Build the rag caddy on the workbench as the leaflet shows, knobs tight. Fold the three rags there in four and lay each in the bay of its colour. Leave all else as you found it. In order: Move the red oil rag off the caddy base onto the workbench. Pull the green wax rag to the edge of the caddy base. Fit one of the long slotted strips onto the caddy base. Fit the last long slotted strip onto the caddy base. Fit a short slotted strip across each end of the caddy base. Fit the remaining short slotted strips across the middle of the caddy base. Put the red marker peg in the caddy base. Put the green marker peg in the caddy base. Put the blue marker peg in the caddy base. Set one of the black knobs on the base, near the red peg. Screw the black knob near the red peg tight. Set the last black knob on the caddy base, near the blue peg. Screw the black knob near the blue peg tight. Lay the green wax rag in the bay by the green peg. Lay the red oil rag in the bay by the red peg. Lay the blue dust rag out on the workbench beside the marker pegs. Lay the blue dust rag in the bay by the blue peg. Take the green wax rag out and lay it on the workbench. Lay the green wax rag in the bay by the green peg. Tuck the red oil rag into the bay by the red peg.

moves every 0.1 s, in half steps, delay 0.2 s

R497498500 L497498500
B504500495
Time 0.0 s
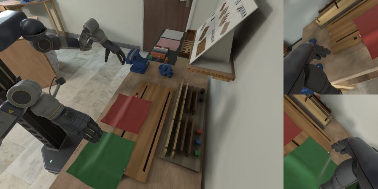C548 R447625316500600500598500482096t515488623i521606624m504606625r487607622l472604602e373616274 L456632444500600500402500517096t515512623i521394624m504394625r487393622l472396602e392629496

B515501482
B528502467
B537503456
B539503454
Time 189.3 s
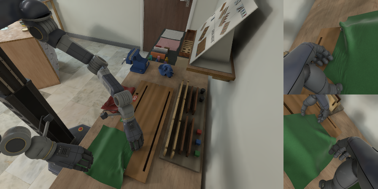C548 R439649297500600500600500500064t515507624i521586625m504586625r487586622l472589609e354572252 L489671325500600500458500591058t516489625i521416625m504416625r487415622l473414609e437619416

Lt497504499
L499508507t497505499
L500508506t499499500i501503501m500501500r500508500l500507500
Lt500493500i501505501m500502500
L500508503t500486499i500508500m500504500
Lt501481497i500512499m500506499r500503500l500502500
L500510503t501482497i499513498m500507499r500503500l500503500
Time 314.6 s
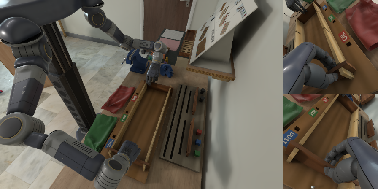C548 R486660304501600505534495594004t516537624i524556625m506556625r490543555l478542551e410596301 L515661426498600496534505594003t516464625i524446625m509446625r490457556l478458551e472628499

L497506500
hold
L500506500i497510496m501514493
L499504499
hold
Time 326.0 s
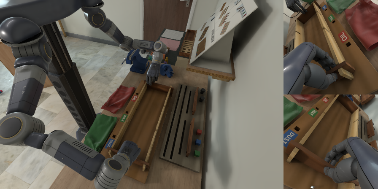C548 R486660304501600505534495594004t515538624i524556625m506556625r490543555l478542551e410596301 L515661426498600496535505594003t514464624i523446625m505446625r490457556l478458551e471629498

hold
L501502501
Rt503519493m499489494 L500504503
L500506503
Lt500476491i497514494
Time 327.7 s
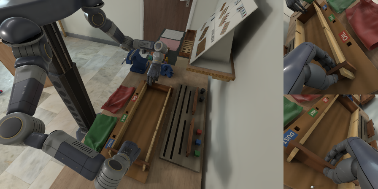C548 R486660304501600505534495594011t515534624i524560625m506560624r490543556l478542551e410596301 L516661426498600496535505594010t514468625i522442625m505442625r490457556l478458551e472628498

Rr500499504 Li501498500r500502507l500501503
Ri499500500r500499506l501499506 Ll501501505
Rr500499505 Lr500501505l500501504
R499500504r500499504l501499504 Lt500499500r500500502l501501504
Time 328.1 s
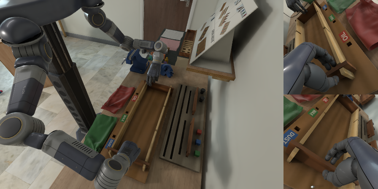C548 R486660304501600505534495594020t515529624i524564625m506564625r490541560l478540555e410596301 L516661426498600496534505594020t515471625i523436625m506436625r490459562l478460555e472628498

Lr500500501l500500502
Rr500500501
R499498501
hold
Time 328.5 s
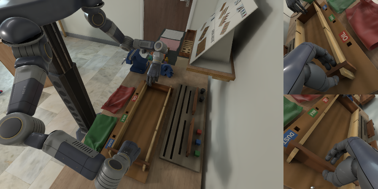C548 R486660304501600505534495594020t515529624i523564625m506564625r490540566l479539559e410597301 L516661426498600496534505594019t515470625i523436625m506436625r490460565l479461559e472628498

R499488501 L497488500r500500501
R499474501 L497472500
R504464504500506497500 L504462498499492499500
R516464512501518499500 L517460493499482499500
R524472516500526500500 L528470490497474500500
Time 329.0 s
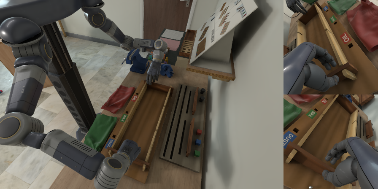C548 R487655305502600505536495593020t515529624i523564625m506564625r490540566l479539560e409595300 L516656426498600495532505594019t515470625i523436625m506436625r490460566l478461559e473627499

R528482517500530500500e494496498 L533482487497470500500
R531490517500532500500e494496498 L533490487499468499500
R531492517500532500500e496498499 L533492487499468499500
R529490518500532500500e497502500 L533492487497470500500
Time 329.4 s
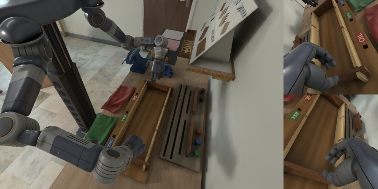C548 R494651308503600504555495583020t515529624i523564625m506564625r490540566l479539560e407594300 L523651423500600494511506599019t515470625i523436625m506436625r490460566l478461559e474627498

R529490518499530499500e497498500 L533492487497470500500
R529490518500530497500e499496499 L533490487499468499500
R529490518501532499500e501494499 L532490485499468499500
R529492518500532500500e507492498 L532492485499468499500
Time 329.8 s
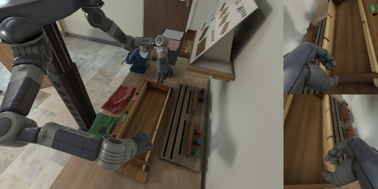C548 R501649311504600503573495568020t515529624i523564625m506564625r490540566l479539560e406593300 L531649419501600493487507599019t515470625i523436625m506436625r490460566l478461559e475626496

R531494519499530499500e510488498 L533494487499468499500
R534496519499530499500 L535496485497470497500
R538498520500532497500 L535498485496470496500
R540500522500532497500 L533500484496470496500
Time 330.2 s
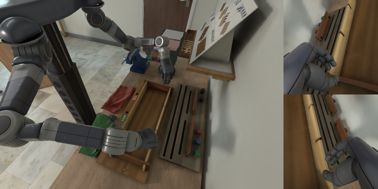C548 R508648315504600502587495549020t515529624i523564625m506564625r490540566l479539560e407591299 L539648416503600492464509593019t515470625i523436625m506436625r490460566l478461559e477626494

R541502523500530497500 L533502484496468496500
R542500522500530497500 L533502484496468496500
R541502523500532497500e543472506 L532502485496470496500e508500485
R543502524500532497500e547470507 L533502484497470495500e509498484
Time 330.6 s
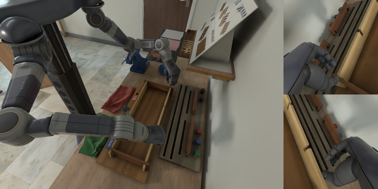C548 R516649319506600501595494530020t515529624i523564625m506564625r490540566l479539560e411589299 L546649412507599490446512583019t515470625i523436625m506436625r490460566l478461559e477627491

R543502524500532497500e550476513 L533504484497470495500e510500480
R541502523500532497500e552486517 L533504484496470496500
R542502522500532497500e549490520 L533502484496468496500
R544502523501532496500e551498524 L533502484497468495500
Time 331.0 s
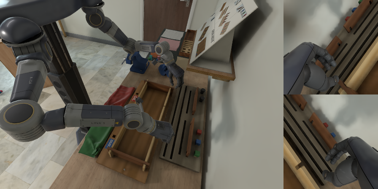C548 R527650324508600499600492504020t515529624i523564625m506564625r490540566l479539560e423582302 L555650408513599489427516566019t515470625i523436625m506436625r490460566l478461559e479627486

R545502524501532496500 L534502482497470495500
R552504522500528497500 L543506479497472495500
R564508522500522497500 L552510477497478495500
R569512521500518497500 L557514475497484495500
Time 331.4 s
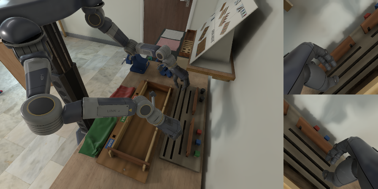C548 R538650329510599498598490481020t515529624i523564625m506564625r490540566l479539560e435583308 L564651404518598491414520547019t515470625i523436625m506436625r490460566l478461559e482626479

R572514521498514496500e570514562 L559514475497486495500
R571514520498512496500e568510568 L559514475497486495500
R570514514498512496500 L558516474498488496500
R560516508498508496500 L550518480498492496500
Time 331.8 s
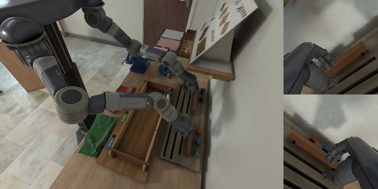C548 R555654333512599496595488470020t515529624i523564625m506564625r490540566l479539560e450586321 L578654398522597491410524537019t515470625i523436625m506436625r490460566l478461559e488621470

R540518501 L536516487
R521514495 L519510493
hold
L497498500
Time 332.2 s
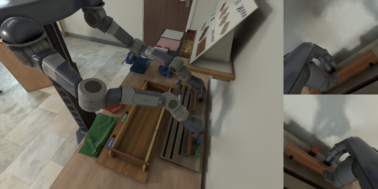C548 R565658333513599495593487467020t515529624i523564625m506564625r490540566l479539560e458590333 L587658394524597491409525533019t515470625i523436625m506436625r490460566l478461559e492616462

hold
hold
hold
hold
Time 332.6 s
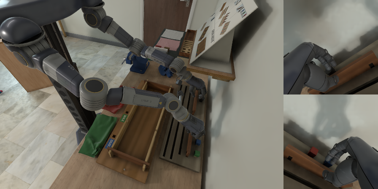C548 R565658333513599495593486467020t515529624i523564625m506564625r490540566l479539560e458590333 L587658394524597491409526533019t515470625i523436625m506436625r490460566l478461559e492616462

R494498500
hold
R494498500500502500500
hold
hold
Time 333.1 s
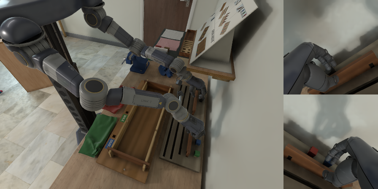C548 R565658333513599495593486467020t515529624i523564625m506564625r490540566l479539560e458590333 L587658394524597491409526533019t515470625i523436625m506436625r490460566l478461559e492616462

R497504503 L499506501
R496510504 L499512501
R495514503 L499512501
R497514500 L499512501
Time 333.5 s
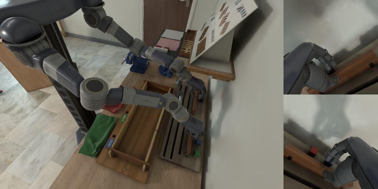C548 R565659333513599495593486466020t515529624i523564625m506564625r490540566l479539560e458591334 L587660394524597491409526533019t515470625i523436625m506436625r490460566l478461559e492616461

R497512500 L497514500
R496510502 L497514500
R496506502
L496500502
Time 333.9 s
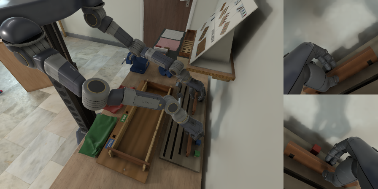C548 R565662333513599495593486466020t515529624i523564625m506564625r490540566l479539560e458592335 L587663394524597491409526533019t515470625i523436625m506436625r490460566l478461559e492616461

hold
hold
hold
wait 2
R494496500
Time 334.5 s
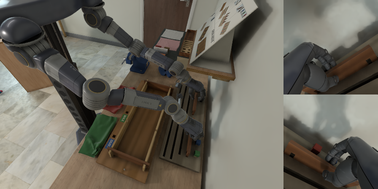C548 R565663333513599495593486466020t515529624i523564625m506564625r490540566l479539560e458593336 L587663394524597491409526533019t515470625i523436625m506436625r490460566l478461559e492616461

hold
hold
R495498503
hold
Rt500505500i500495500m500496500 Lt500494500i500504500m500505500
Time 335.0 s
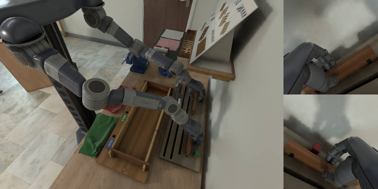C548 R565663333513599495593486466020t515529624i523564625m506564625r490540566l479539560e458593335 L587663394524597491409526533019t515470625i523436625m506436625r490460566l478461559e492616461

hold
Rt500505500i500495500m500495500 Lt500494500i500505500m500505500
Rt499504500i500495500m500495500 Lt500494500i500505500m500505500
Rt499504500i500495500m500495500 Lt500494500i500505500m500505500
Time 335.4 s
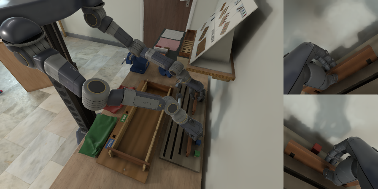C548 R565663333513599495593486466011t516534624i523559625m506560625r490540566l479539560e458593335 L587663394524597491409526533009t515465625i524440625m506441625r490460566l478461559e492616461

Rt500504500i500494500m500495500 Lt500497499i500502500m500501499
Rt500505498i500497499m500498499 Lt501487495i499505498m500505497r500500498l500500499
Rt502516494i498493497m500494497r500500498l500500498 Lt503477490i498510496m500510495r500500497l500500497
Rt503526489i497489495m499490494r500500497 Lt504470486i497513494m499514493r500500497l501500497
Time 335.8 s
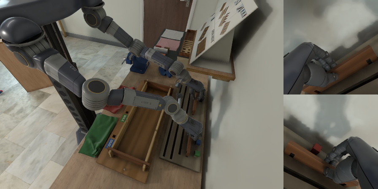C548 R565663333513599495593486466006t515535625i524555626m506556626r490540566l479539560e458592335 L587663394524597491409526533006t515463625i524443626m506442625r490460566l478461559e492616461

Rt503528488i497487494m499488494l501500497 Lt503472487i497514494r500500497
Ri497486494m499487493r500500497 Lm499514493r500500497l501499498
Rr500500497l501501497 Lr500500497l500499498
Rr500500497 Lr500500497l500500498
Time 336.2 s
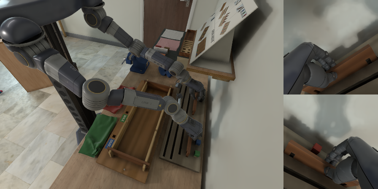C548 R565663333513599495593486466003t515537624i523556625m506556625r490540562l479539556e458593335 L587663394524597491409526533003t514461624i523443625m506443625r490460562l479460556e492616461

Rr500500497l500500498 Lr500500497l500500498
Rl500500498
Rr499501497l500500498 Lr500499498l500499498
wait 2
Rr500501499l500501499 Lr499499499l500499499
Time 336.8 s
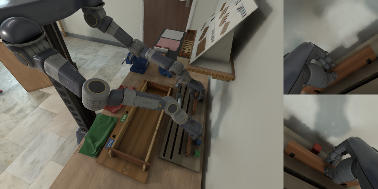C548 R565663333513599495593486466003t515537624i522556625m506556625r490541557l479540552e458593335 L587663394524597491409526533003t515461624i523443625m506443625r491459557l478459552e492616461

L497496500
hold
Rr500502499l500501499 L497496500r500498499
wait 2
R496490502 L497488500
R496482502 L497482500
R494478500 L496478502
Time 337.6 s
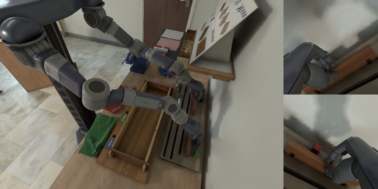C548 R565662333513599495593486466003t515537624i522556625m506556625r490543556l478542551e458592335 L587662394524597491409526533003t515461624i523443625m506443625r490457556l478458551e492616461

R494478500 L497480503
hold
L497496500
R496498502
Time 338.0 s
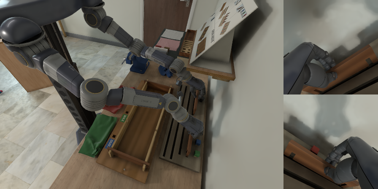C548 R565659333513599495593486466003t515537624i522556625m506556625r490543556l478542551e458591333 L587659394524597491409526533003t515461624i523443625m506443625r490457556l478458551e492616461

hold
R493496502 L493496502
R483492504501500501500 L483492504501500501500
R471486506500500503500e487486475 L472488504502500504500e499502513
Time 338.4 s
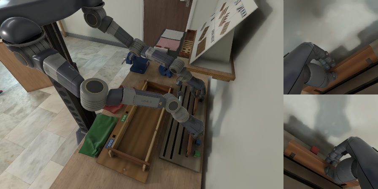C548 R565659333513599495593486466003t515537624i522556625m506556625r490543556l478542551e458591333 L587659394524597491409526533003t515461624i523443625m506443625r490457556l478458551e492616461

R455480508502498504500e479478460 L458480505503500505500
R445474510502498504500 L448474507503502508500
R445468510502496504500 L445468507503504508500
R450464511502494504500 L448464507503506505500
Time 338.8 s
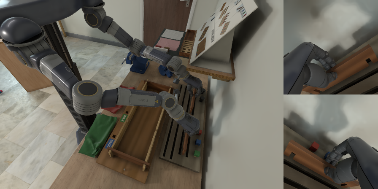C548 R557655335510599496594489467003t515537624i522556625m506556625r490543556l478542551e452586324 L579655395520598493408521534003t515461624i523443625m506443625r490457556l478458551e490618466

R452462511501494501500 L450464509502506504500
R452462511501494501500 L452462508502506504500
R451462510500492503500e473472470 L452462508503508505500
R451462510500492503500 L451462507503508505500
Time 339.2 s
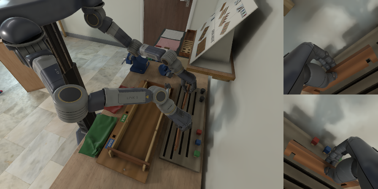C548 R546647337509600497595490471003t515537624i522556625m506556625r490543556l478542551e445582315 L568648397517598493409518538003t515461624i523443625m506443625r490457556l478458551e488622471

R451464510501488501500 L451464504502512504500
R452470508501482501500 L452470503502518504500
R459482507500476500500 L456480498500524503500t504473488m499515492e500498518
R466490505500472500500 L463490494500530503500
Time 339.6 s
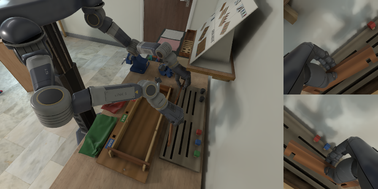C548 R536640339509600498598491480003t515537624i522556625m506556625r490543556l478542551e436577308 L557640398513599493413515547003t515461624i523443625m506443625r490457556l478458551e487623474

R469496502500470500500 L467496492500532500500
R470496500500468500500e469494483 L467496492500530500500
R472496502501468501500 L467496492500530500500
R470496500501470501500 L468496493500530500500
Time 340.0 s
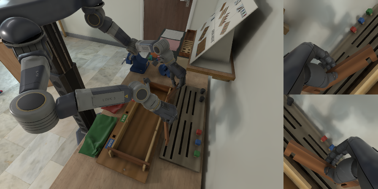C548 R529639339509600500600491503003t515537624i522556625m506556625r490543556l478542551e429576303 L550639396511599491426514565003t516462624i523443625m509444625r490457556l478458551e486623478

R470498503500470500500 L467496492500530500500
R470496503500470500500 L467496492499530501500
R470496503500470500500 L467498492499530501500
R470496500500470500500 L468498493500530500500
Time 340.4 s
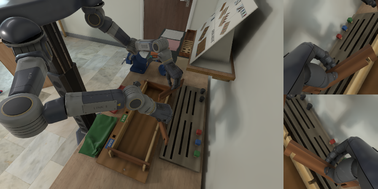C548 R523639339509600502596491525003t515537624i522556625m506556625r490543556l478542551e422578301 L543638394509599489443514581003t516462624i523443625m509444625r490457556l478458551e485624480

R472496502500468500500e480520496 L467496492500530500500
R473496503500468500500e486520498 L467496492500530500500
R472500504500470500500e492522500 L468500491500530500500
R473500506500470500500 L468500491499530501500
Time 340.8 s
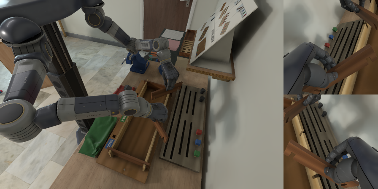C548 R517638339508600504588491547003t515537624i522556625m506556625r490543556l478542551e417582300 L536638391506599487463514592003t516462624i523443625m509444625r490457556l478458551e485623481

R475500507500470500500 L468500491499530501500
R475502507500470500500 L468500488500530500500
R473502506500470500500 L468500488500530500500
R473500506500468500500 L467500489500530500500
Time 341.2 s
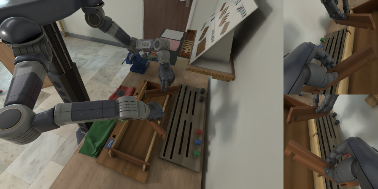C548 R512639341507600506575491565003t515537624i522556625m506556625r490543556l478542551e415587300 L529639389503599486485514598003t516462624i523443625m509444625r490457556l478458551e486622480

R475500507499468501500e507506504 L468500491500530500500e512488492
R475502510499470501500e510502504 L468502488500530500500e514486491
R475502507500470500500e510504504 L468502488500530500500
R475502507500470500500 L468502491500532500500
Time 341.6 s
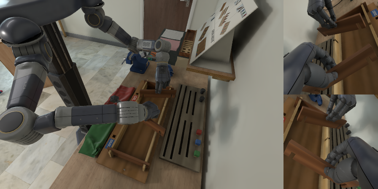C548 R506639342505600507558491581003t515537624i522556625m506556625r490543556l478542551e415589300 L522639386500599486508514599003t516462624i523443625m509444625r490457556l478458551e488620478

R475502507500470500500 L468502491500530500500
R476504506500472500500 L470504489501528501500
R482512505500480500500 L478512494501520501500i498512495m497515492
R490518505499490501500 L489518498499510501500
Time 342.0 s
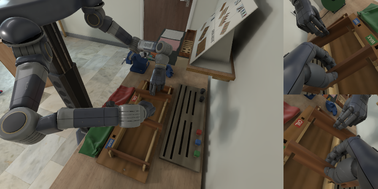C548 R501640343504600508538491592003t515537624i522556625m506556625r490543556l478542551e417591301 L516640383496599487530513594003t516462624i523443625m509444625r490457556l478458551e490619474

R496512504 L494512500
R497502503 Lm495516491
hold
hold
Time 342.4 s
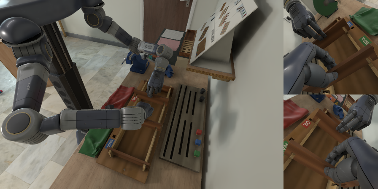C548 R500643343503600508534491594003t515537624i522556625m506556625r490543556l478542551e417592302 L514643382495599487534514593003t516462625i524444625m510444625r490457556l478458551e489619474

hold
hold
R501498501 L500500503
hold
hold
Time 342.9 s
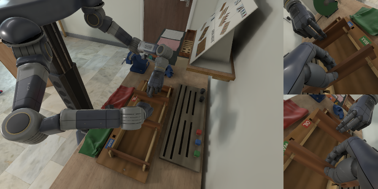C548 R500643343503600508534492594003t515537624i522556625m506556625r490543556l478542551e417592302 L514643382495599487534514593003t516462625i524444625m509444624r490457556l478458551e489619474

hold
R497500503 L497500503501502499500t503471487i498511496m496515492
R499502501 L499502501504504498500
R500502503503500500500 L501504501505504497500
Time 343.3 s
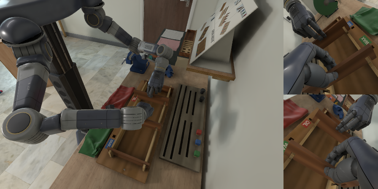C548 R501643343503600508534492594003t515537624i522556625m506556625r490543556l478542551e418592302 L515643382495599487534514593003t517462625i524444625m509444624r490457556l478458551e489619474

R500502503 L501504501505504497500
L500502503506504500500
R497502503 L499502501504504498500
hold
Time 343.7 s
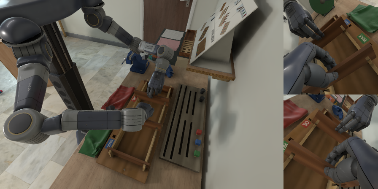C548 R501644343503600509534490594003t515537624i522556625m506556625r490543556l478542551e418593302 L515644383496600492538509592003t517462625i524444625m509444624r490457556l478458551e491618472

hold
hold
hold
R499500501 L500502503
R499504501t502526488i499487494m499487493 L499504501
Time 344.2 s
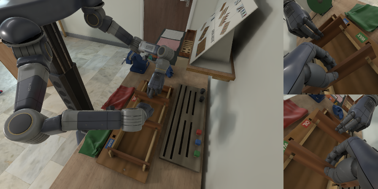C548 R501644343503600509534490594003t515537624i522556625m506556625r490543556l478542551e418593302 L515644382497600492539508592003t517462625i524444625m509444624r490457556l478458551e491617472

R497506503 L497506503501500501500
R497508503 L497508503
R497508503i498489496e504498501 L499508501
R499508501 L499508501
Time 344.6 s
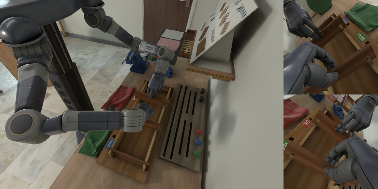C548 R501646343503600509534490594003t515538624i524555625m507556625r490543556l478542551e418594303 L515646383496600493539508592003t517462625i524444625m509444624r490457556l478458551e491618471

R499506501 L499508501
R497506503 L497508503
R497506503 L497508503
R497508503500502500500 L499508501
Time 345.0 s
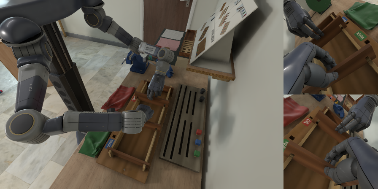C548 R501648343503600509534490594003t515538624i525556625m507556625r490543556l478542551e418594303 L515648382496600493539508592003t517462625i524444625m509444624r490457556l478458551e490618471

R497508503 L499506501
R499508501 L499506501
R499508501 L499508504
R497506503 L497506503
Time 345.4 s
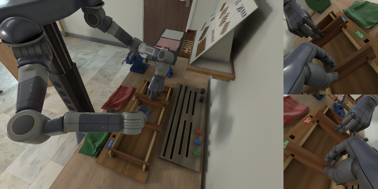C548 R501650343503600509535490593003t515538624i525556626m507556625r490543556l478542551e417596303 L516650382496600493539508592003t517462625i524444625m509444624r490457556l478458551e490619471

R499504501t503526489m498486493 L499504501499500501500
L499502501
hold
R497498503i497488495m502489494
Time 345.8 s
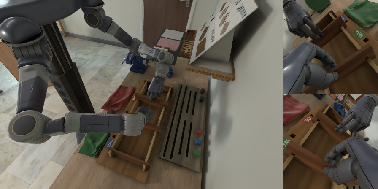C548 R501651343503600509535490593003t515537624i525556626m503555625r490543556l478542551e418596303 L516652382495600493539508592003t517462625i524444625m509444624r490457556l478458551e489619471

hold
hold
R499498501497498500500m499487493 L497500503t502471486i498510496m496514493
R499500501
